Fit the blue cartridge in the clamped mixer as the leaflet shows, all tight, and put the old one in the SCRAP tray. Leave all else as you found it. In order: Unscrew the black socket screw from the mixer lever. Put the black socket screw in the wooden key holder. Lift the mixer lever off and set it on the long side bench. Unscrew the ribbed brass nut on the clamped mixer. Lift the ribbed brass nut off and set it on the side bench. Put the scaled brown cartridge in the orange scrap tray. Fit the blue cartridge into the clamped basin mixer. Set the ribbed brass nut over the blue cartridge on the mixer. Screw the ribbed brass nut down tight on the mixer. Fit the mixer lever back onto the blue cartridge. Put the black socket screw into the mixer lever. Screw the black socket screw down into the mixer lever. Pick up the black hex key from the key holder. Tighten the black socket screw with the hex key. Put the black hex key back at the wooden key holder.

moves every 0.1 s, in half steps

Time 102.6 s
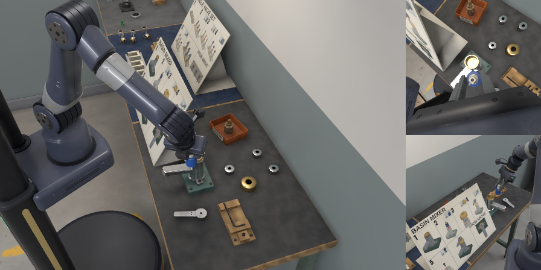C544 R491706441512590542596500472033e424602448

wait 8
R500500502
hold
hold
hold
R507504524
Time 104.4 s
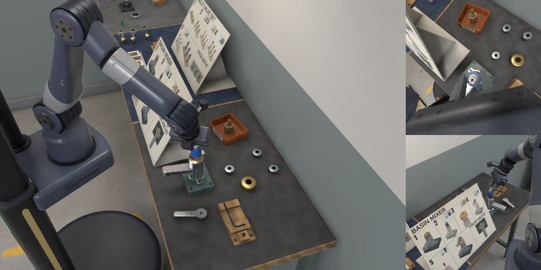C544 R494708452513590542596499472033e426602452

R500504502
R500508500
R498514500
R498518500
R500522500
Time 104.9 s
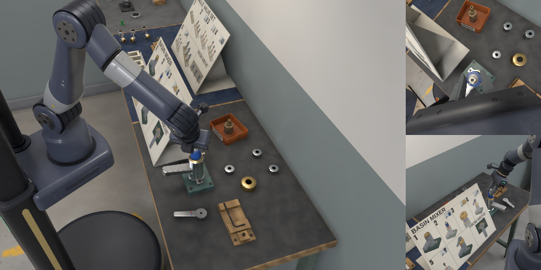C544 R494712452513590542596499472033e428603452

R500522500
R500522500
R500520500
R500512502
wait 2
R500504502500500500517
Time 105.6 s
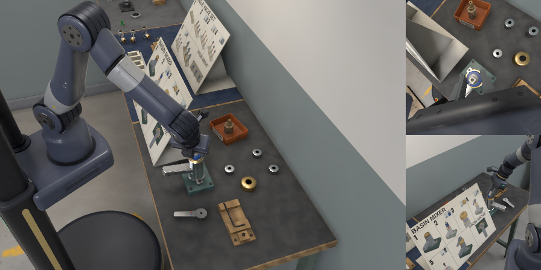C544 R494716452513590543596500472033e431605451

hold
hold
hold
hold
hold
hold
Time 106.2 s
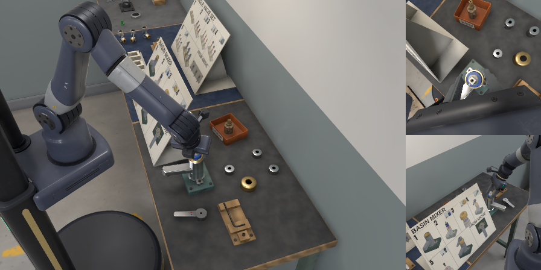C544 R495717452513590543596500472050e431605450

R498498500
hold
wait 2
R500480500
R498460500
R498450500
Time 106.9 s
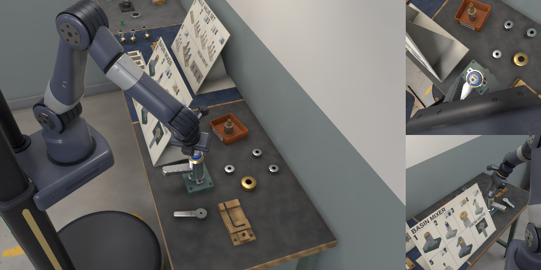C544 R495714452513590543596500472050e428603451

R502448500498500500520
R508452500498492500500
R518460500496480498500
R534480495494464494500
R550502493490450490500
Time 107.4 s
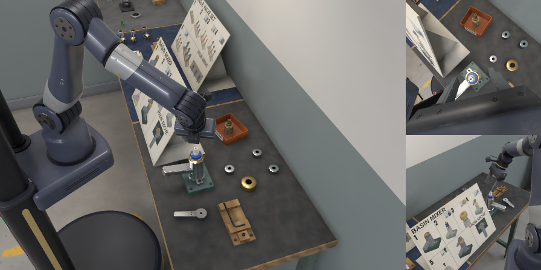C544 R497702452510591541598498482070e427602453

R558520492490442488500
R560526492488438488500
R562528490488438488500
R562530488488438488500
R562530488488438488500
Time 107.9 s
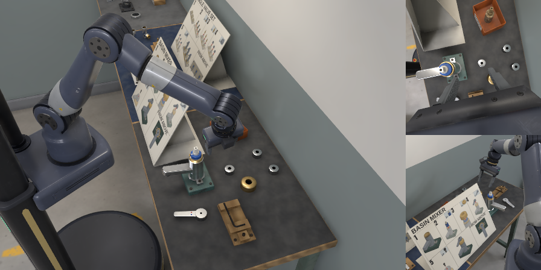C544 R514708449498594534592489537070e445614451

R560528488488440488500
R560530490488438486500
R558532490488438486500
R554534491488438488500
R550538489488438488500
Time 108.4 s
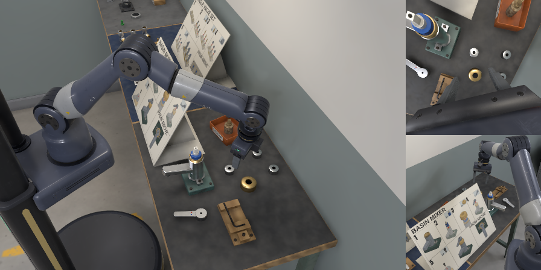C544 R532717446492598518549488586070e459629452

R540542491488440488500
R534548491488438486500
R520556493488438486500
R510562496488440488500
R502552498490452490500
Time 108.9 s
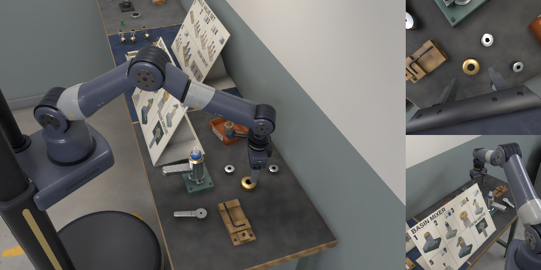C544 R539731444496600504493496600070e465637455

R500540498492464492500
R498520498496480494500
hold
hold
hold
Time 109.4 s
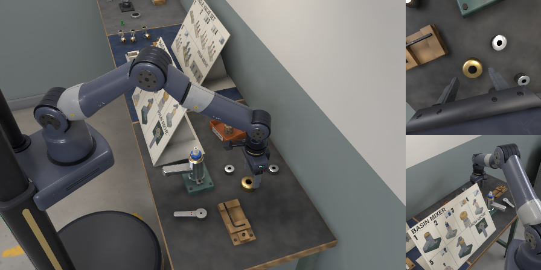C544 R540737444500600500476500597070e466638456

hold
hold
hold
R498496500
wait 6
R492516500
